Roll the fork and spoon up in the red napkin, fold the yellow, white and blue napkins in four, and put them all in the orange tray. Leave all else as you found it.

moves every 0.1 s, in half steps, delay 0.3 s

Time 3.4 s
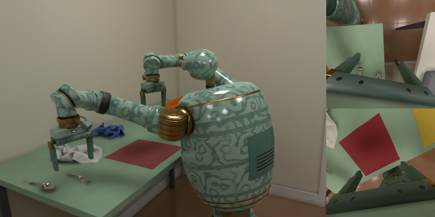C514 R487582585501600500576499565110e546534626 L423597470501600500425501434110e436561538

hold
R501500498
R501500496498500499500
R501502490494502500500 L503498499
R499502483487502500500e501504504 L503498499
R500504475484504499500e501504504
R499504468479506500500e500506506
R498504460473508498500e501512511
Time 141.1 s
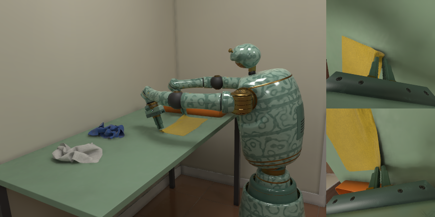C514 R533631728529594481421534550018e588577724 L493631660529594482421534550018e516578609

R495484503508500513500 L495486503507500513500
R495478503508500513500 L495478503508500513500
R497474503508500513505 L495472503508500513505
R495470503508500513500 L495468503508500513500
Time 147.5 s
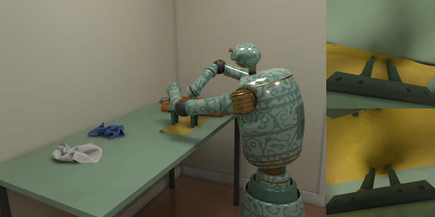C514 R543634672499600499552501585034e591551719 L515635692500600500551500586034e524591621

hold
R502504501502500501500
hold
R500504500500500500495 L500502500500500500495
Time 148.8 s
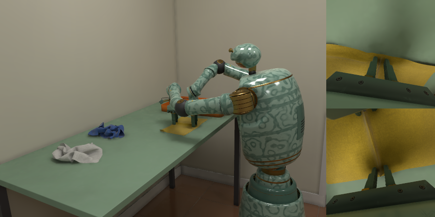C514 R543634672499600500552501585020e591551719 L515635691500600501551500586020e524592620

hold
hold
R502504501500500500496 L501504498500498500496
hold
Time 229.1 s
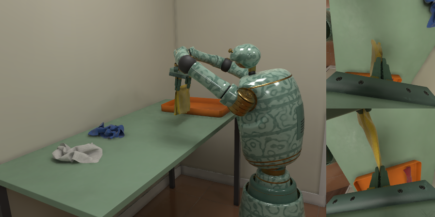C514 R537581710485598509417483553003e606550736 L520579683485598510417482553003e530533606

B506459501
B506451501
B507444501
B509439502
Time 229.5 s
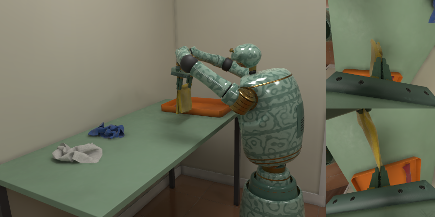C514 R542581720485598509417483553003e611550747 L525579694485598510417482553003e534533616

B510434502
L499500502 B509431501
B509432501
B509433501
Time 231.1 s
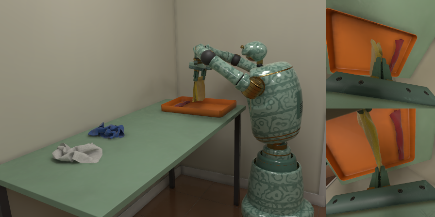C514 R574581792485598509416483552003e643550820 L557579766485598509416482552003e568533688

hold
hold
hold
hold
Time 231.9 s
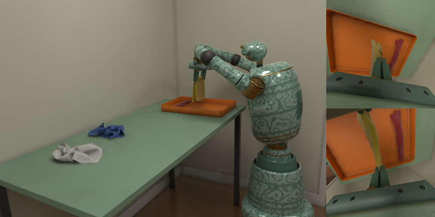C514 R572581794483598510417480552003e643551820 L556579767483598511417480552003e568533689

R477504535507502513500 L474506536508502513500
R477506535507500513500 L475508534508500513500
R478508537508500513500 L477508535508500513500
R479510533508500513500 L479510533508500513500
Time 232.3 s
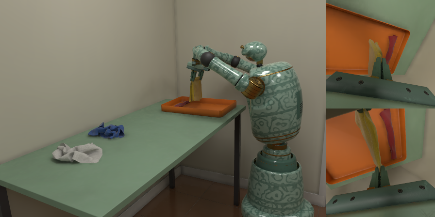C514 R568582801476596515419471551003e643555822 L551581775476596515419471551003e569537694

R479510533509500511500 L479510533508500513500
R478512535509500511500 L477512535507500513500
R478514537508500513500 L476514536507500513500
R478516537508500513500 L476516536508500513500
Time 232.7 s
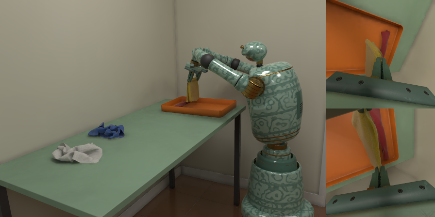C514 R563584809467592521422461549003e643560824 L546583782467592521422461549003e569540698

R481518534508500513500 L479518533508500513500
R482522530508500513500 L480520529508500513500
R486522523507500513500 L485522522508500513500e502506507
R489524513507500511500 L489524515508500513500e496506499
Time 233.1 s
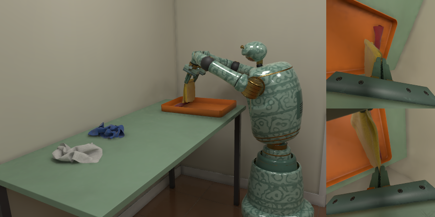C514 R558588817459588526426452547003e644566826 L541587790460588525426452547003e570544704

R498526506506500508500 L497526503505500510500e494504494
R504532499504500508500 L503532497505500506500
R508536494503500505500 L508534494503500505500
R513538492503500505500 L513538492503500505500
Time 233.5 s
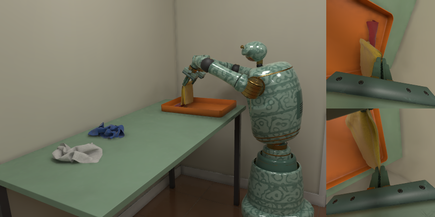C514 R555593820453583530430444544003e645572828 L539592794453583530430444544003e570546705

R518538489503500503500 L518540489
R524540484501500503500 L522538484501498503500
R529538480501500503500 L529538480501498503500
R536538478501500503500 L534538477501500503500
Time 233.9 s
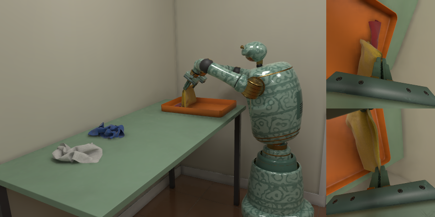C514 R558601819450581531432441543003e649578830 L541600792450581532432441543003e567547702

R539538477501500503500 L539538475501500503500
R539538475501500503500 L539538475501500503500
R540536473 L539538475
R542536473 L542540473
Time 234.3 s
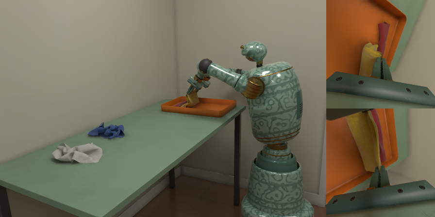C514 R565611814448579532433439542003e654582833 L549610787448579533433439542003e566546700

R542534473 L542540473
R544534474 L544540474e507492504
R542532473 L542538473e508496509
R537526476 L539532475
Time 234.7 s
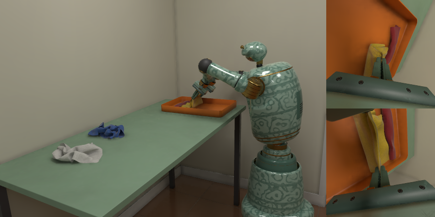C514 R573618809448579533434438542003e659586835 L556617782448579533434438542003e566546699

R532524479 L532528477
R529520482 L527522481
R526518485 L526518485
R523518486 L526516485
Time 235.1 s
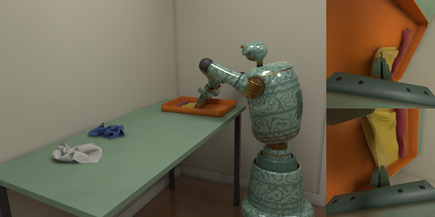C514 R581624804448579533433438542003e662588836 L564624777448579533433438542003e567546701

R521516486 L521514486
R521512486 L519514487
R519510487 L518512489
R516510490 L516510488
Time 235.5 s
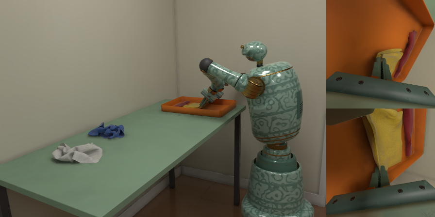C514 R586628801448579533433439542003e664590836 L569628774448579533433438542003e568546702

R510506495 L511506493
R505502497
hold
hold
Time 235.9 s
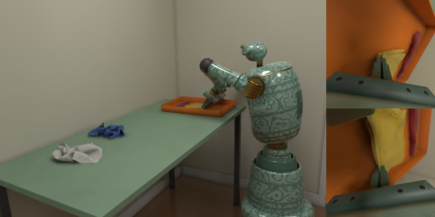C514 R589630799448579532433439542003e664591836 L572630772448579533433438542003e568546703

R500496500502500501509 L500496500500500500509
R500494500502500501521 L500494500499500502522
R500490500 L501490498
R501488498500500500513 L503490499500500500512
R501488498 L500488500
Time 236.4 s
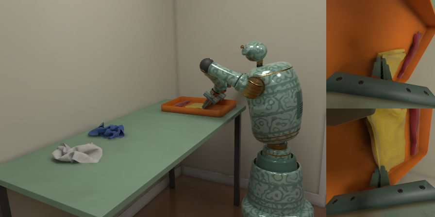C514 R589630799448579533433438542021e664591836 L572630772448579533433438542021e569546703

R503486499 L500486500
R505484497 L504484495
R509482492500500500503 L509482492500500500503
R512480487 L512478487
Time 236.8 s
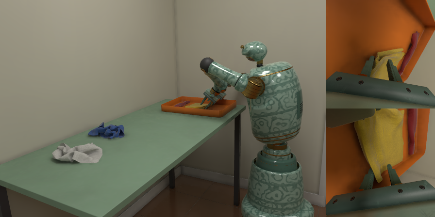C514 R589627799448579533433438542037e664589836 L572628772448579533434438542037e569544702

R513476485 L515476486
R511472485 L513472485
R509472486498500499504 L509472486498498499504
R500470485494500492500 L502470486494500492500
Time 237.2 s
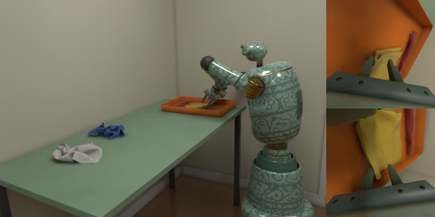C514 R591623797448579533433438542040e663586836 L574624770448579533434438542040e570541700

R494470486490500484500 L496470486490500484500
R484466484487500481500 L484466484488500479500
R479462481488500479504 L478462483488500479504
R471456478488500479500 L473456479488500479500
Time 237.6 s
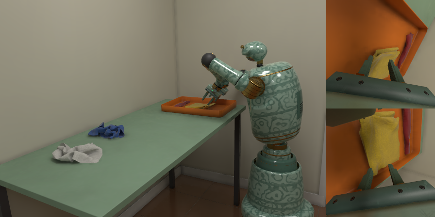C514 R592617794453583530430444544044e660580836 L575617767452583530430444544044e569537696

R464454476488500479500 L465454477488500479500
R457452476487500481500 L459452477488500479500
R457452478487500481500 L457452478490500480500
R473468487 L471470485493500487500
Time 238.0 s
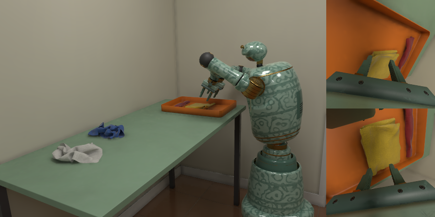C514 R587610790464590523423457548048e652571831 L570610764463590523424457549048e565536686

R489486494497500497500 L489488494497500495503
L502498501
hold
hold
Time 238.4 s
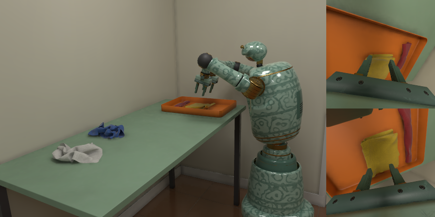C514 R579602787474595516419469551048e645565827 L562603760475595517420470551051e562537681

hold
hold
hold
B500501500
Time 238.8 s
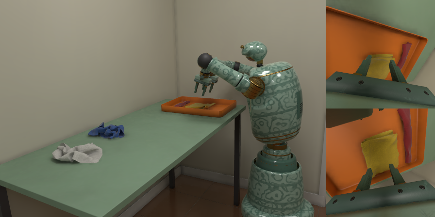C514 R579602787474595516420469551048e645565827 L563602760474595517420469551051e562537681

B500504500
B500508500
B500513500
B499518500
B499523500
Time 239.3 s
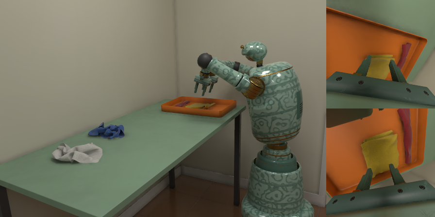C514 R579602786474595516420469551048e645565825 L562602759474595517420469551051e562537680

B499527500
B500531500
B500535500
B499540499
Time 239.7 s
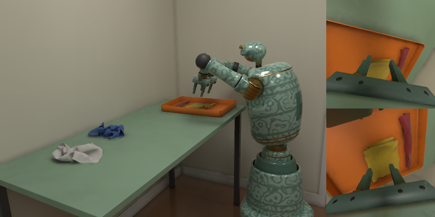C514 R573602776474595516420469551048e640565817 L557602750474595517420469551051e557537672

B499544499
B499547500
B499550500
B499554500
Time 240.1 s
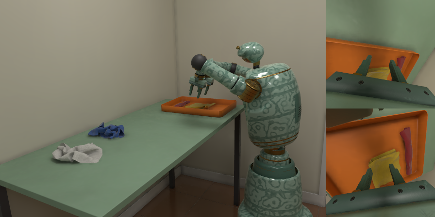C514 R565602761474595516420469551048e632565803 L548602735474595517420469551051e549537658

B499557500
B498559500
B498563499
B498565499
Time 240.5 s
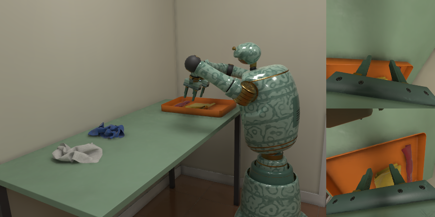C514 R554602744474595516420469551048e620565784 L537603718474595517420469551051e537537639

B499566500
R502500501 B499568500
B499569500
B498571500
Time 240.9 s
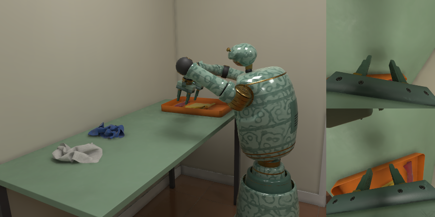C514 R539602718474595516420469551048e607565761 L522602691474595517420469551051e523537615

B498572500
B498573500
B498573499
B498574499
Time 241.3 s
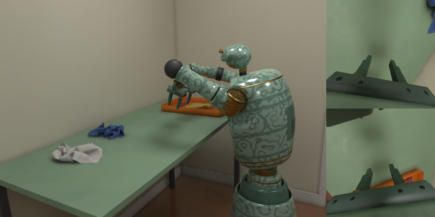C514 R526602696474595516420469551048e592565735 L509602669474595517420469551051e508537590

B499572500
B499573500
B498571500
B498570500
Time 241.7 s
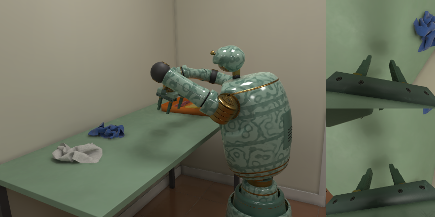C514 R510602669474595516420469551048e576565709 L493602643474595517420469551051e493537563

B499567500
B499567499
B498564500
B498562500
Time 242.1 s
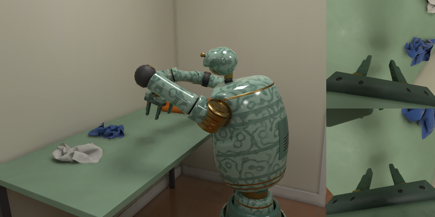C514 R495602644474595516420469551048e561565683 L478602617474595517420469551051e477537538

B499560500
B499557499
B499553500
B499551500
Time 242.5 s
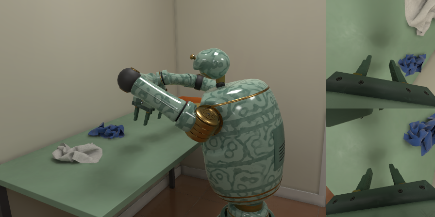C514 R480602618474595516420469551048e548565661 L463602592474595517420469551051e464537515

B499547500
B499544500
B499539500
B499535500
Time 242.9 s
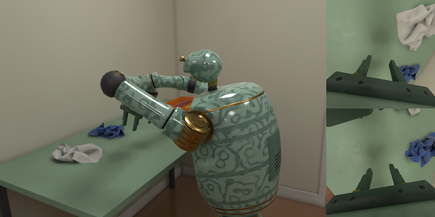C514 R470602602474595516420469551048e537565642 L453602576474595517420469551051e453537497

B499531499
B499527500
B500522500
B500518500
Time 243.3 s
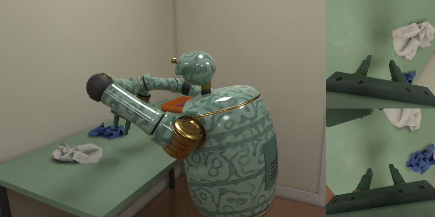C514 R463602589474595516420469551048e529565629 L446602563474595517420469551051e445537484

B500514500
B500509500
hold
hold
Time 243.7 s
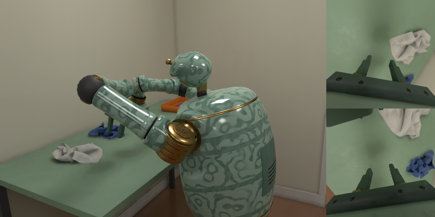C514 R458602583474595516420469551048e525565622 L441603556474595517420469551051e441537477

hold
hold
hold
R493500508499502502500 L486502498501486496497
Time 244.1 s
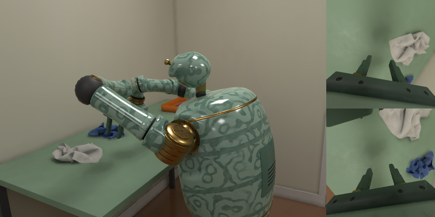C514 R458602582474595516420469551048e524565621 L441603556474595517420469552051e440537476

R488500519499506502500 L472504495502472492500
R483500522499508502500 L464506495503466490500
R483498522499508502500 L464508495504464489500
R483498520499508504500 L468508496504464489500
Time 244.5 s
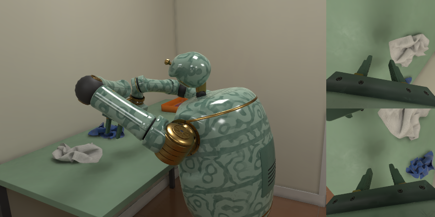C514 R457602584473595517421469553048e524566622 L438603555475596515415471543048e440537476

R483498522499508504497 L469508499503464490500
R481500519499506504500 L471508499501466490497
R479500519499506502500 L473510500501466490500
R479500519499506502500 L474510502503466490500
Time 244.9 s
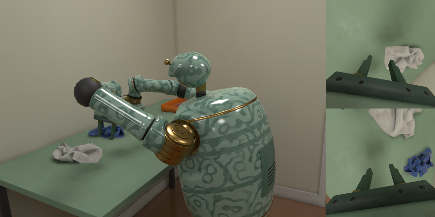C514 R453602589472595517425468558045e524567622 L431605555480597511404478518048e439539477

R479498519499508504500 L476510503503466490500
R479498519499508504500 L479510506503464490500
R478498516499508504500 L481512509503464490500
R476500516499506504500 L482512509502466492500
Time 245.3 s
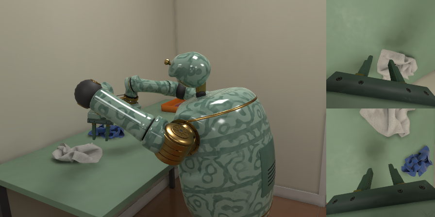C514 R448602593472594518428467562045e523568621 L425607555485599508401486494045e439541479

R474500515499506504497 L482512509500466494500e496522520
R476502516499508502497 L482512509500464494500
R476502516499508502500 L482514509500464494500
R474502515499508504500e495504496 L484516510500466494500e497528522
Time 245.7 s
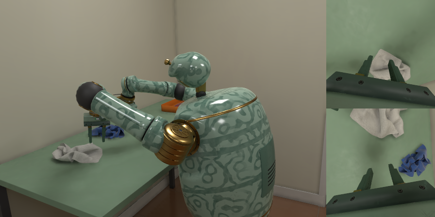C514 R443602596471594518432466566042e521570619 L421610557489599506406492468045e439544483

R474502517499508504500e486512491 L486516510498464493497e493536521
R474502517499508504500 L486518510498464493500e496536520
R474502515499506504500 L486516510499466496500e498530518
R476502516499506504500 L489516509499466496500e501526523
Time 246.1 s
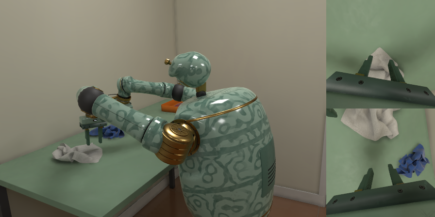C514 R436603600470594519438466570042e518571617 L417614560494600502419497442042e438550487

R474504517499508504500 L488518511499466496500e502528526
R474504517499508504500 L488520511500464494500e501532523
R476504516501508504500 L491518510500466494500e502530520
R485502508 L496512505499480497500e502520513
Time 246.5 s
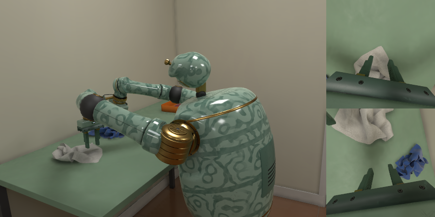C514 R431604604469593519442466574042e515572615 L414618562498600501436499423042e438556492

hold
R500498500500500500500
R503498499
L500502500500502500500
